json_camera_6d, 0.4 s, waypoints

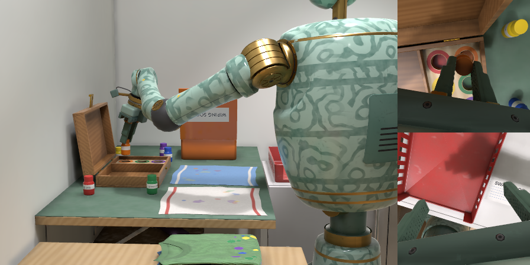R 469 -54 1931, -11 92 37, 89 -7 44, 110. L -241 21 1811, -32 91 26, 40 -12 91, 23. Base. Camera 399, 0 -99 -15
{"right": {"position": [0.469, -0.054, 1.931], "rotation": [-0.432, -0.382, 0.817, 0.895, -0.069, 0.441], "gripper": 0.110}, "left": {"position": [-0.241, 0.021, 1.811], "rotation": [-0.858, -0.396, 0.328, 0.402, -0.119, 0.908], "gripper": 0.023}, "base": [0.000, 0.000, 0.000]}

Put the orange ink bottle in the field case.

{"right": {"position": [0.469, -0.053, 1.931], "rotation": [-0.432, -0.381, 0.817, 0.895, -0.068, 0.441], "gripper": 0.110}, "left": {"position": [-0.242, 0.033, 1.823], "rotation": [-0.857, -0.398, 0.327, 0.402, -0.119, 0.908], "gripper": 0.000}, "base": [0.000, 0.000, 0.000]}
